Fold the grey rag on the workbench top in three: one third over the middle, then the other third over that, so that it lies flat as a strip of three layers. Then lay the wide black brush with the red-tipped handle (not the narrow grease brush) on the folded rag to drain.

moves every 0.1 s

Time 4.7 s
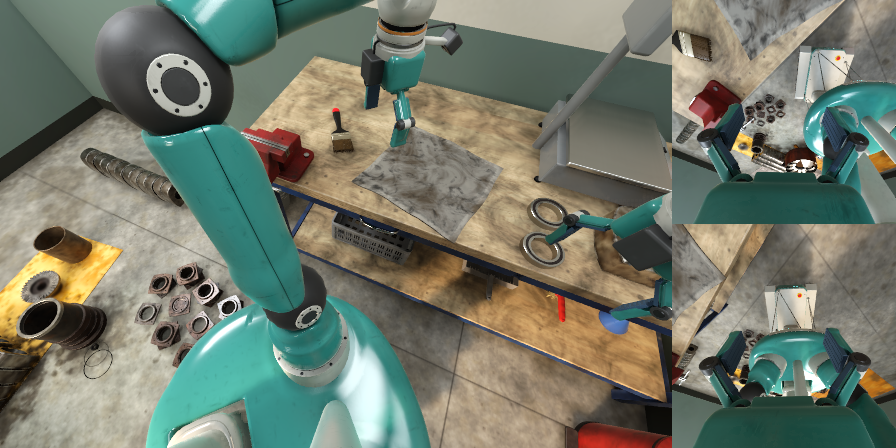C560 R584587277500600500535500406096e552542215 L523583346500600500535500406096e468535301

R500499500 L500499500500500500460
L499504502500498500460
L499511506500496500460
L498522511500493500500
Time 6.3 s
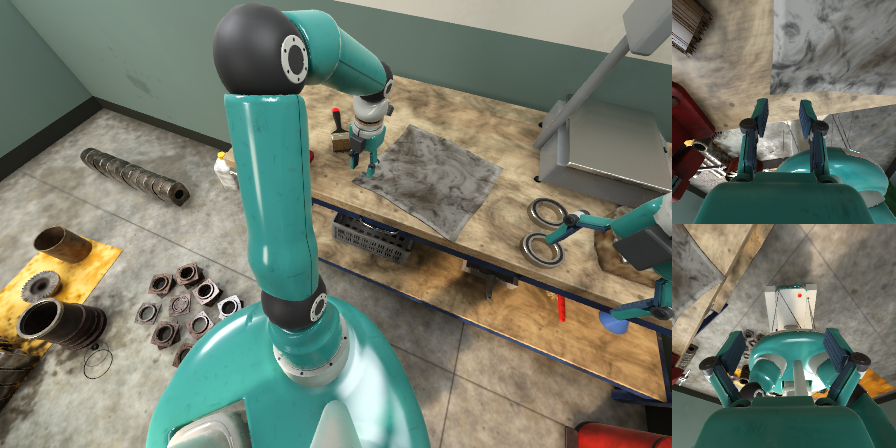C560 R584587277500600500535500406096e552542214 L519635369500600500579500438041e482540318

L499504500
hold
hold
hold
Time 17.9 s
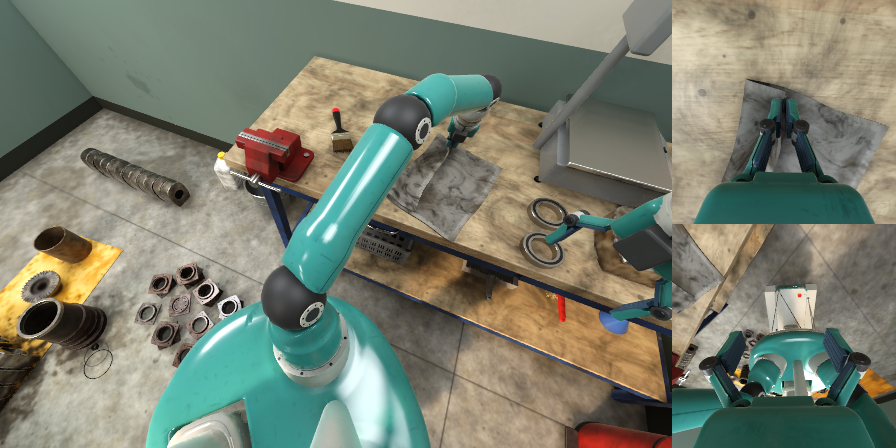C560 R584587277500600500535500406096e552542214 L592645403516592535592500460005e529576338

hold
L500499500501500500535
hold
hold
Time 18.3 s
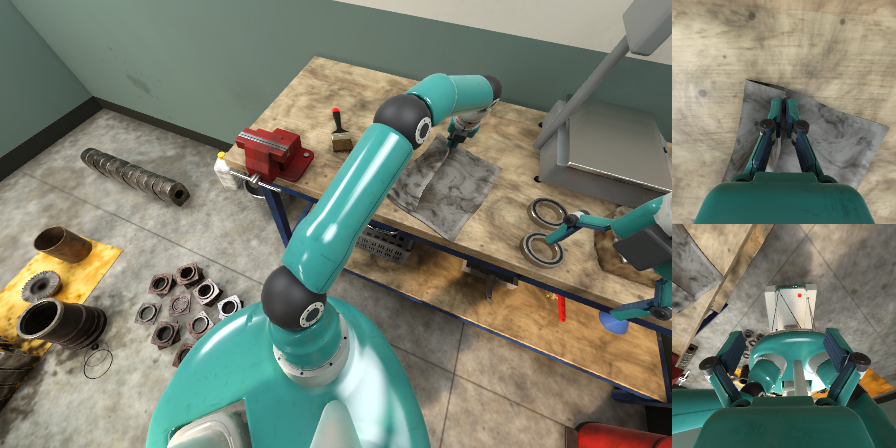C560 R584587277500600500535500406096e552542214 L592645404516592536592500460009e528576338

L499498500
hold
hold
hold
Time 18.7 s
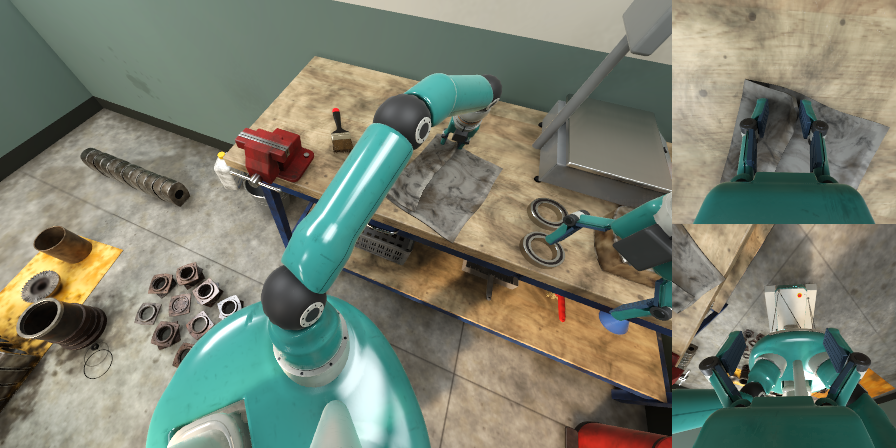C560 R584587277500600500535500406096e552542214 L592645404516592536592500460040e528576338

hold
L504499498
L512498494
L521496490501500499500
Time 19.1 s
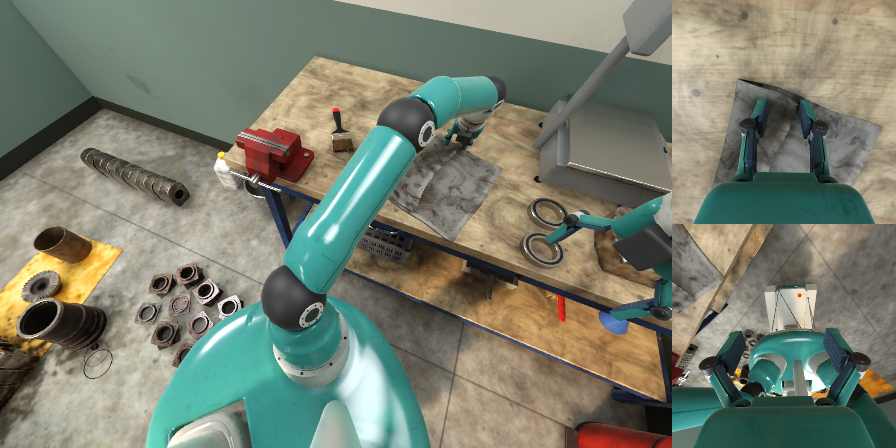C560 R584587277500600500535500406096e552542214 L595645402516592536592500460040e530577337

L526494488503500499500
L524486487503501499500
L516473488501503499500
L516472483501507499500
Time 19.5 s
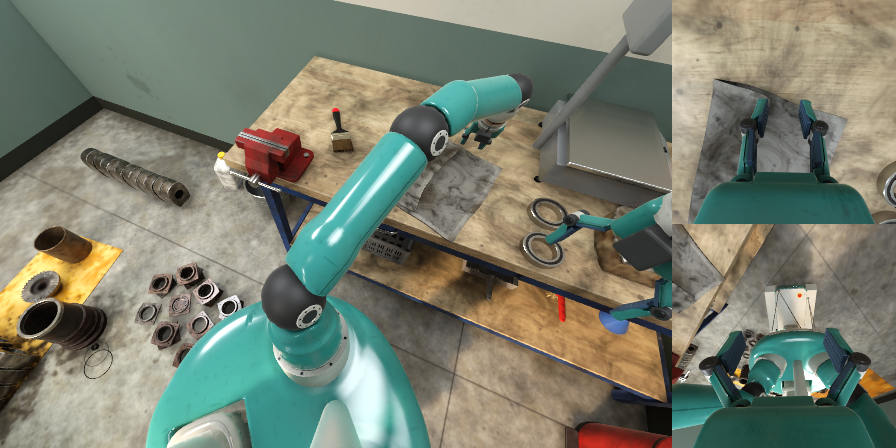C560 R584587277500600500535500406096e552542214 L604637397518591538591500458040e535578333

L525486472501512500500
L533501465501514500500
L535509465501514500500
L526515473500511499500
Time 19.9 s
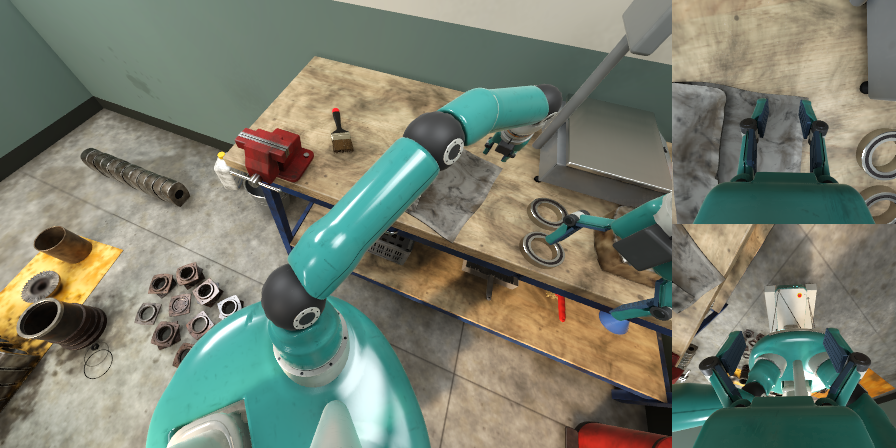C560 R584587277500600500535500406096e552542214 L618638383525590535581501441040e539577328

L513522485500506499500
L503523495
L500519499500501500500
L499511500
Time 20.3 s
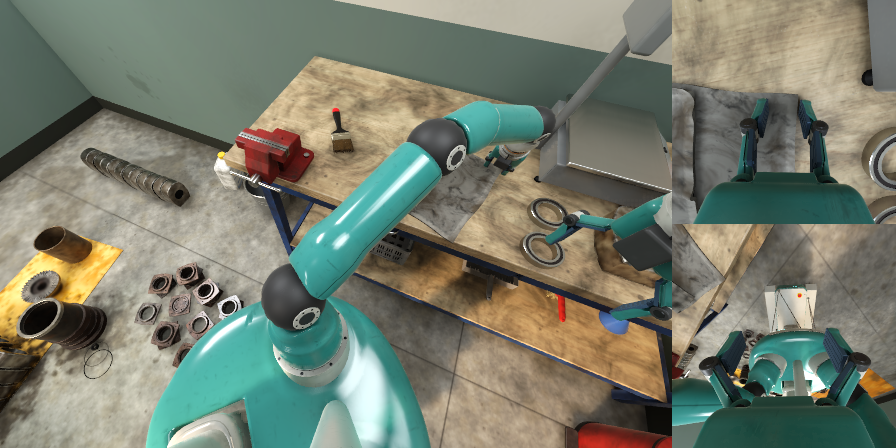C560 R584587277500600500535500406096e552542214 L620648380527590534578500438040e542580328

hold
hold
hold
L498501502499500500490
L496501503500500500490
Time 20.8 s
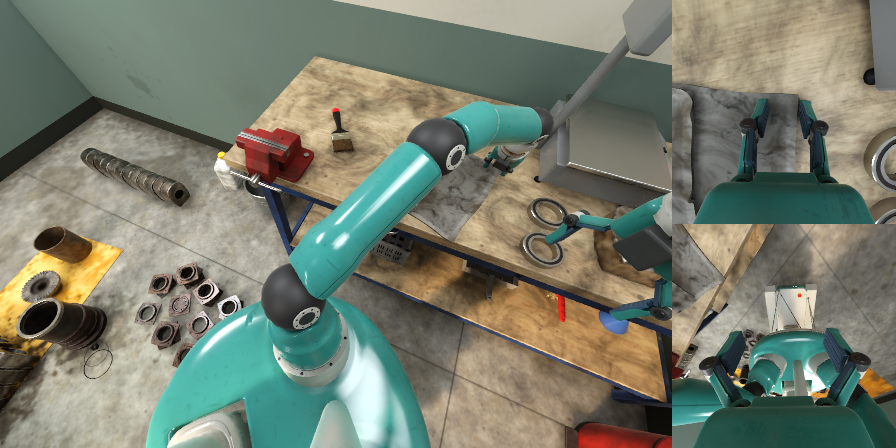C560 R584587277500600500535500406096e552542215 L620648381527590535578500438040e541580328

L494501504500500500490
L495500504500500500490
L496501503499500500490
L497501502499500500490
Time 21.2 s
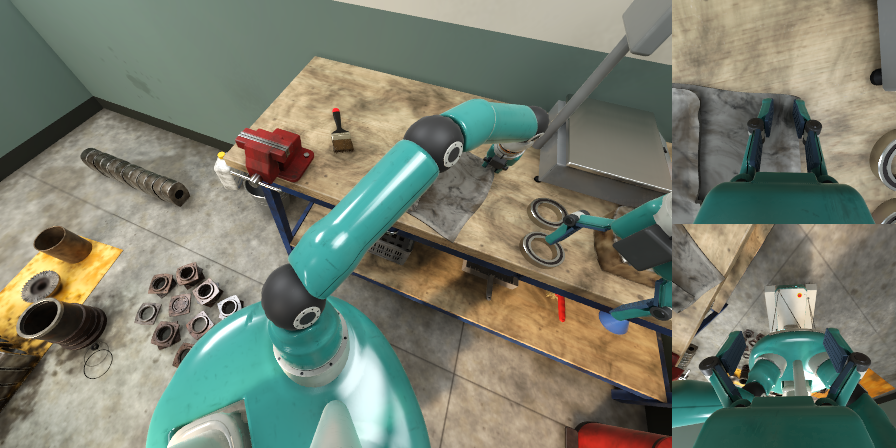C560 R584587277500600500535500406096e552542215 L618648382527590535578500438027e540579329

L498501501500500500490
L498500501500500500490
L495494504499500500492
L490487508499500499495
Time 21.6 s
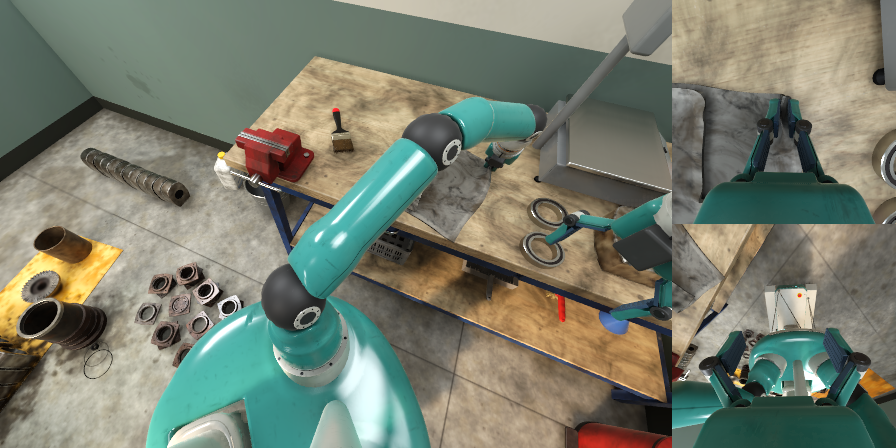C560 R584587277500600500535500406096e552542214 L617647383527590534578500437008e539578329

L484477513499500498500
L480471515499501498500
L479470516498501499500
L478473517
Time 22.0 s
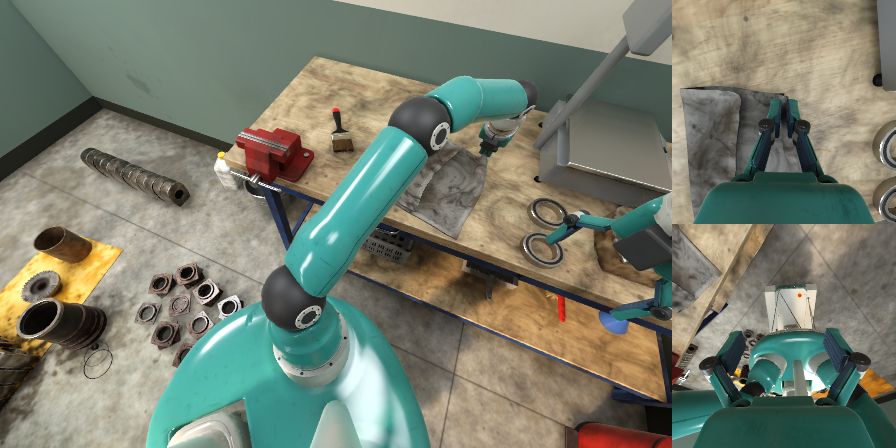C560 R584587277500600500535500406096e552542215 L610637389530590532577497437007e533572332

L476481520499501500500
L474491521498501500500
L474503521498500502500
L476512519499500503500
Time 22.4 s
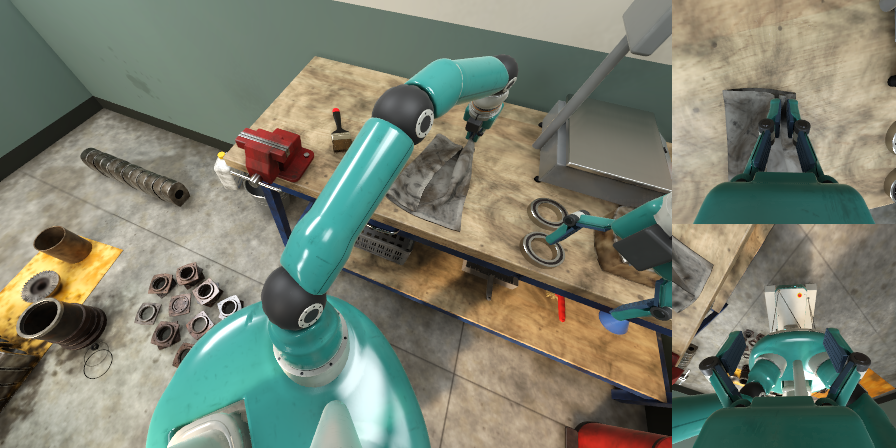C560 R584587277500600500535500406096e552542214 L599633398529591530577496436007e527571335

L478519517499500503500
L480520516499500503500
L483518514500500503500
L487513511500500502500
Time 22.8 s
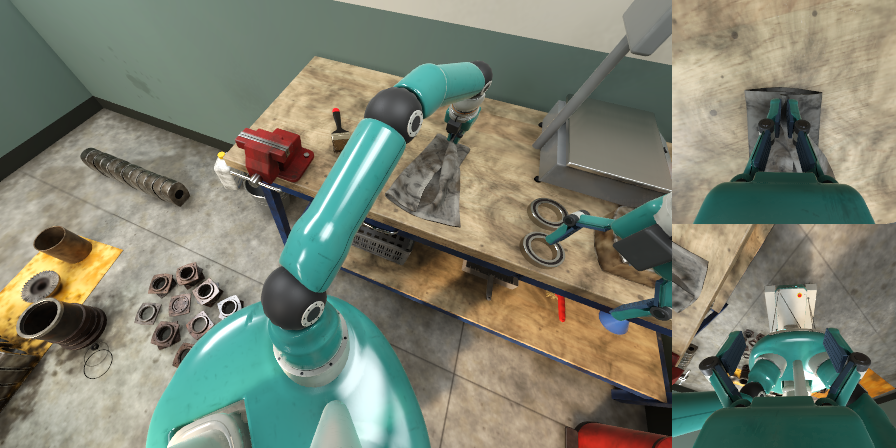C560 R584587277500600500535500406096e552542214 L591641404525592529577499436007e525574339

L493506505
L497501501
hold
hold
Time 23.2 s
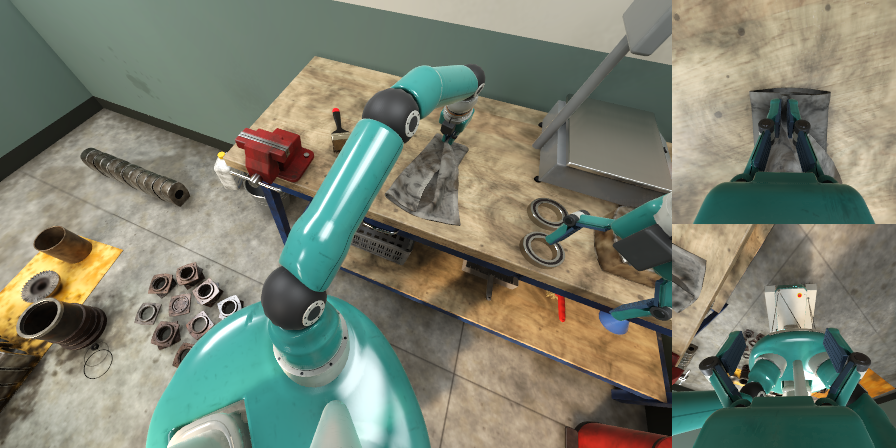C560 R584587277500600500535500406096e552542214 L589643406524593529577500436007e524575340

L500499500500500500533
hold
hold
hold
hold
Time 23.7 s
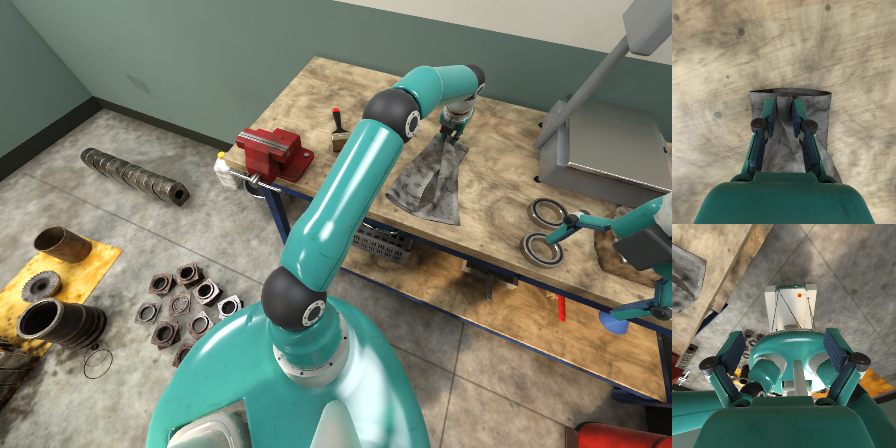C560 R584587277500600500535500406096e552542214 L589644406524593529577500436027e524575340

hold
hold
hold
L498498501
L492498506
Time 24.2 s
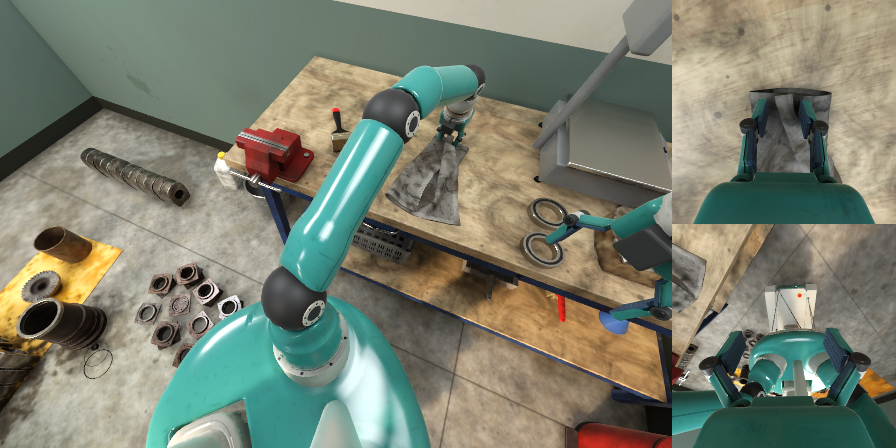C560 R584587277500600500535500406096e552542214 L589644406524593529577500436040e524575340

L484497512499500501500
L478495518498500502500
L477491518498500502500
L486480504498500502500
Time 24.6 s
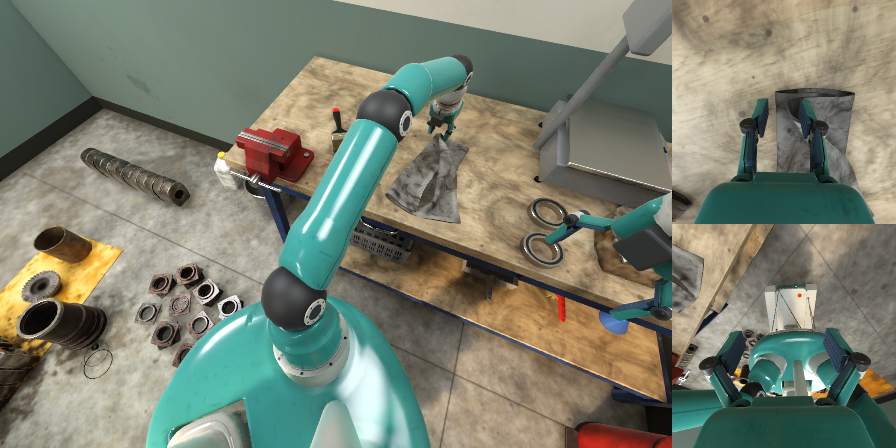C560 R584587277500600500535500406096e552542214 L581642413522594527577500436040e521578343

L497470486498500501500
L502476465497499502500
L500491452495498504500
L499500446494498505500
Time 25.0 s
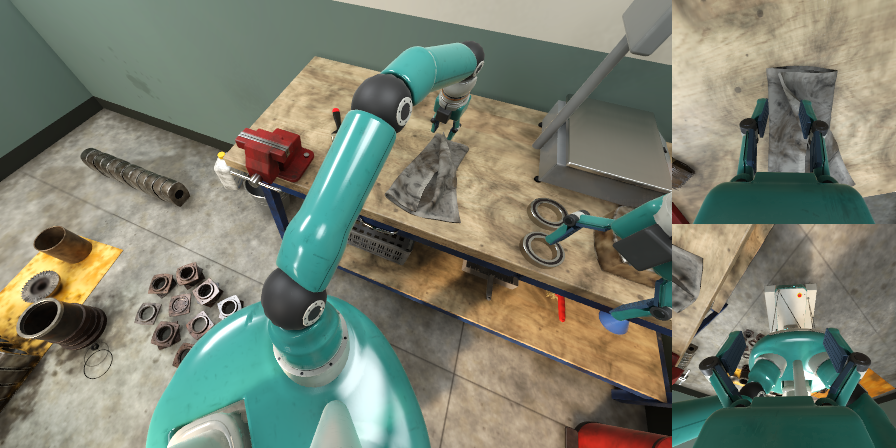C560 R584587277500600500535500406096e552542215 L580634401519596522578500437040e519567338

L499502446494498505500
L498501445494498505500
L498501445494498504500
L499501446494498504500
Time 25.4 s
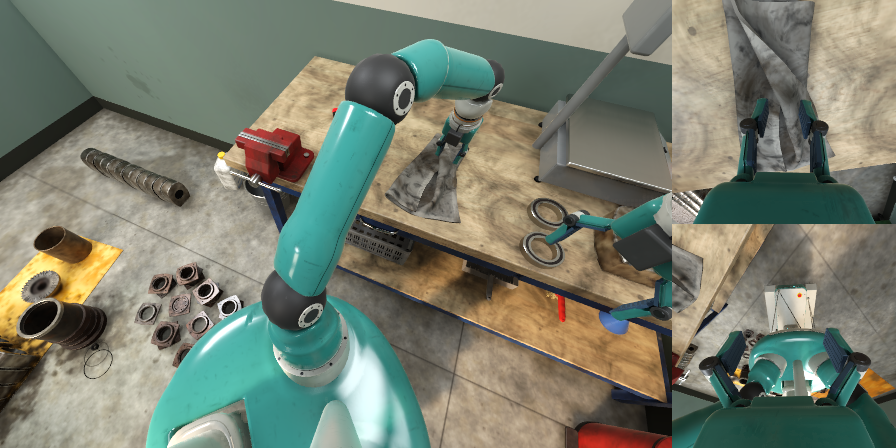C560 R584587277500600500535500406096e552542215 L580635378512598515579500439040e516557330

L499501446493499504500
L499501446493499505500
L499501446494498505500
L499501448494498504500
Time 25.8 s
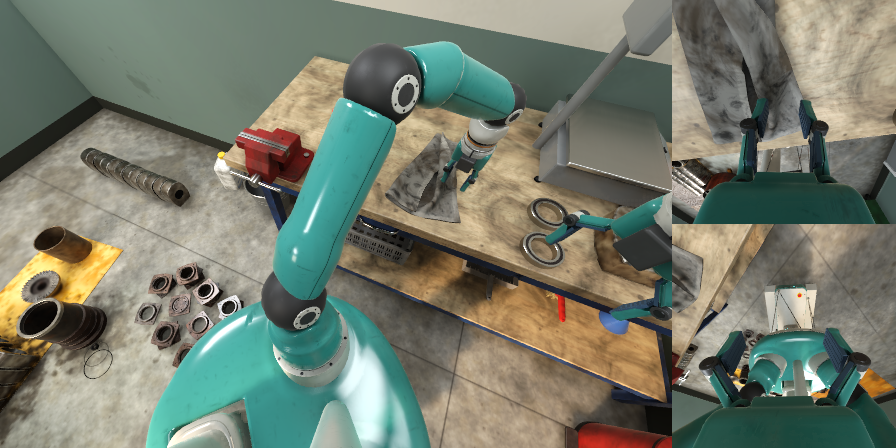C560 R584587277500600500535500406096e552542214 L580636355505600507581500441040e515551324

L499501451494498504500
L499501462495499503500
L499500474497499502500
L499499487498500501500
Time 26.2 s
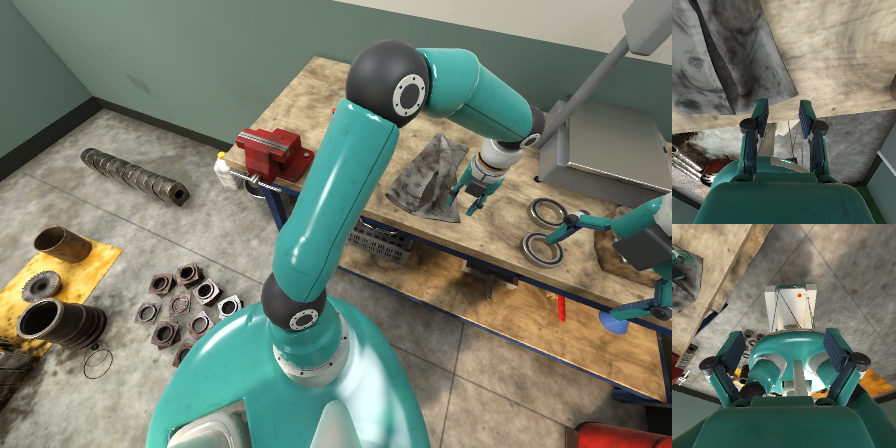C560 R584587277500600500535500406096e552542215 L579637338500600501582500443040e516549319

hold
L500499500
hold
hold
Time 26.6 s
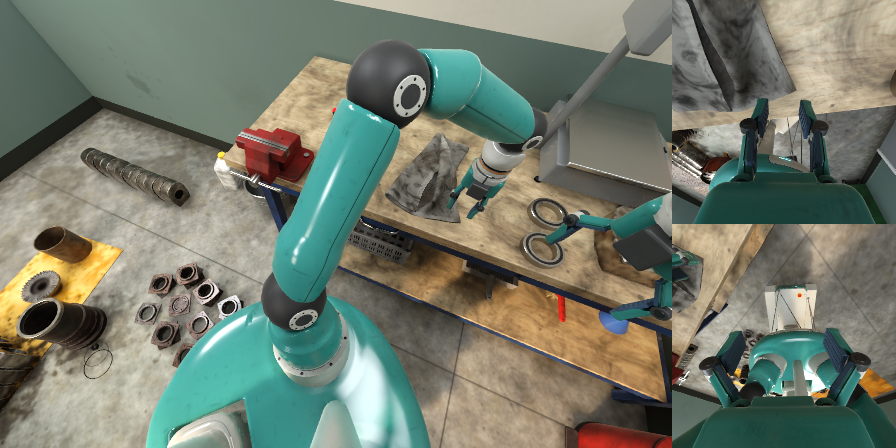C560 R584587277500600500535500406096e552542214 L579637337500600500582500443040e516549319

hold
L499507502500497500500
L499515504500495500500
L498521505500493500500
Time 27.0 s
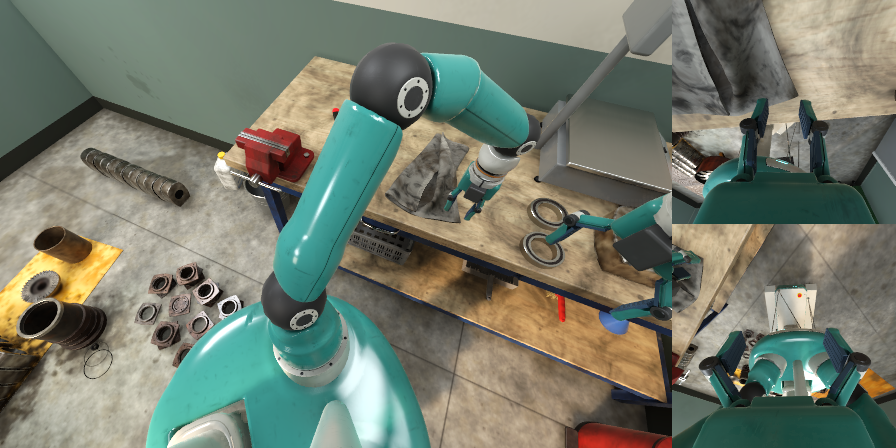C560 R584587277500600500535500406096e552542214 L579640338500600500584500446040e517550320

L498522506500493500500
L499519503500495500500
L499513501
L499506500
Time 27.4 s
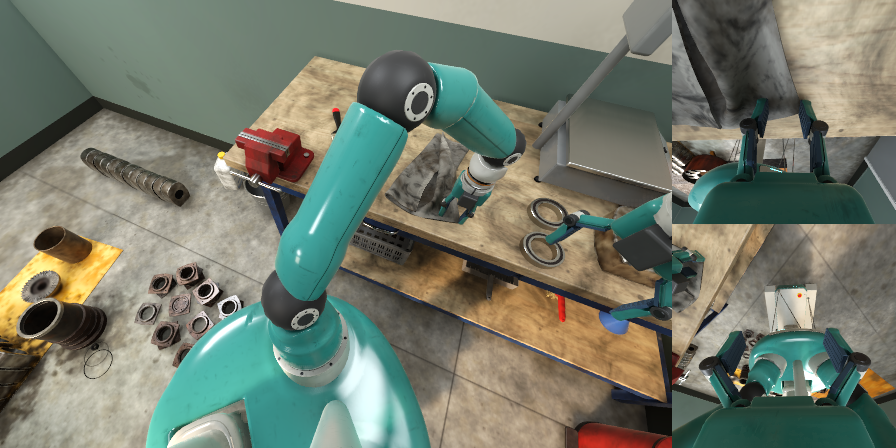C560 R584587277500600500535500406096e552542214 L579649340500600500588500452040e520553323

hold
hold
hold
L498501501500500500490
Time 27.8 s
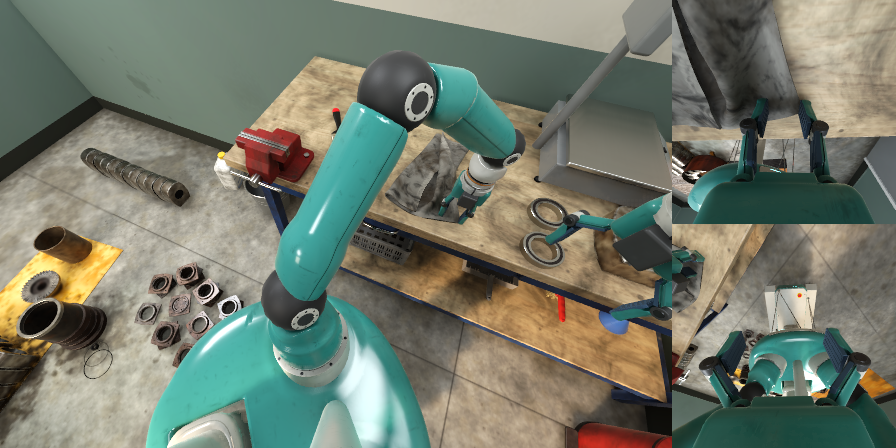C560 R584587277500600500535500406096e552542215 L579648340500600500588500452040e520553323

L496501502500500500490
L495501502500500500490
L495501502500501500490
L496501501500501500490
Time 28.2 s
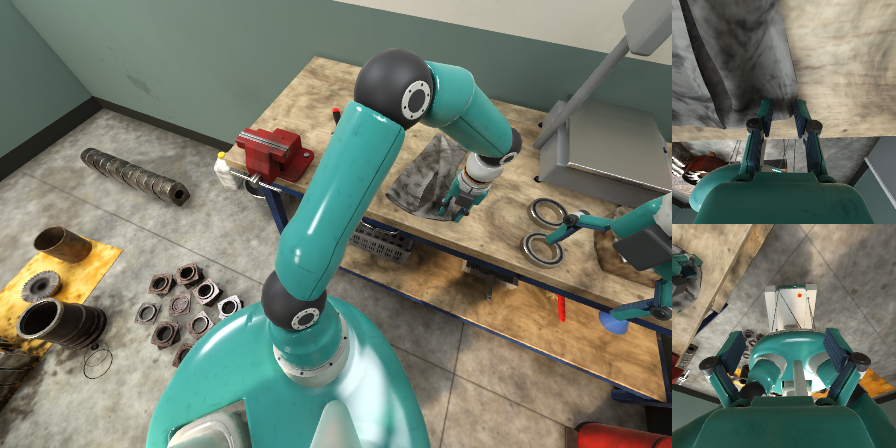C560 R584587277500600500535500406096e552542215 L577648341500600500587500452028e519552323

L497501501500500500490
L498501501500500500490
L498500501500500500490
L494494502500500500492
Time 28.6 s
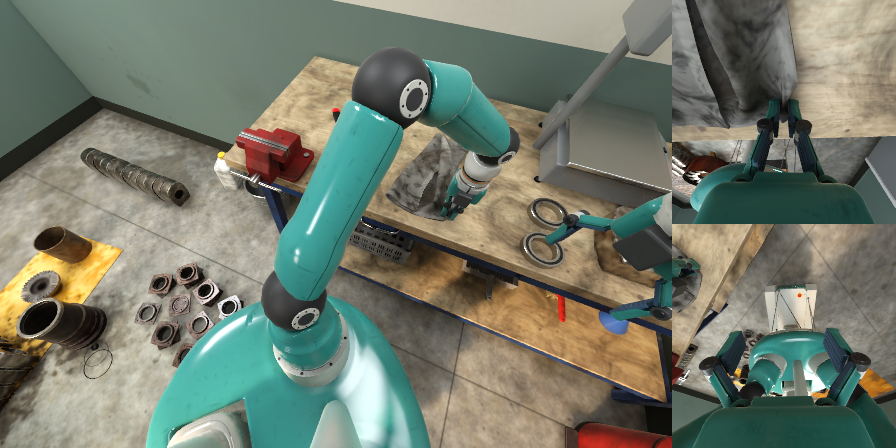C560 R584587277500600500535500406096e552542215 L576648341500600500588500452008e518552323

L489486503500499500495
L483477505
L478471506500498500500
L476469507
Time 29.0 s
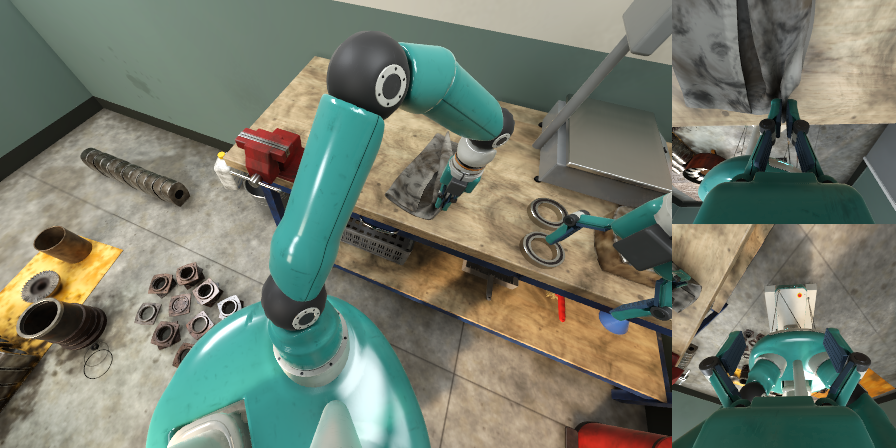C560 R584587277500600500535500406096e552542214 L569639343500600501589500454005e510547321

L475471508499498500500
L472480509499497500490
L469491510500497500500
L470504510500498501500
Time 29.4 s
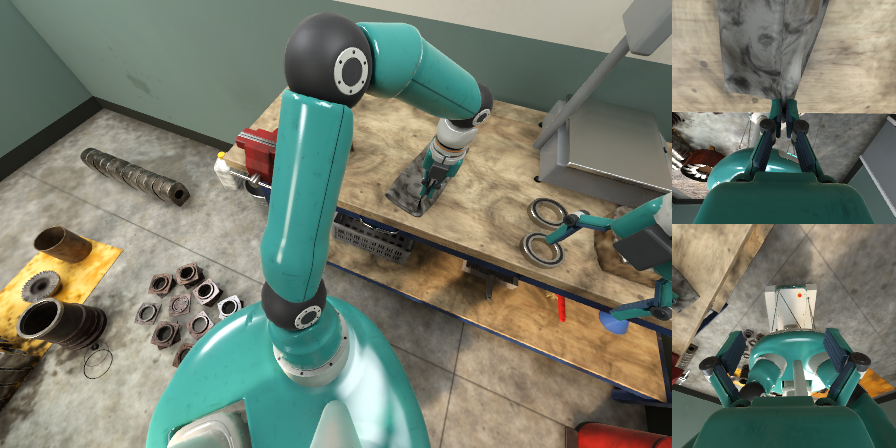C560 R584587277500600500535500406096e552542215 L557632348501600500590499457005e499543319

L473514509500498501500
L476520508500497500500
L477521507
L481518506501498500500
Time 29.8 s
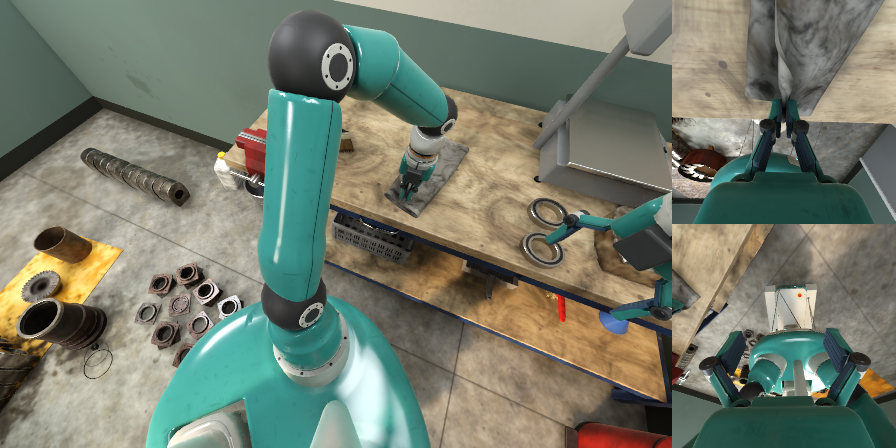C560 R584587277500600500535500406096e552542214 L547641351500600500591499459005e495543321

L485514505
L492507503
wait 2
L500499499
L499499499500500500535
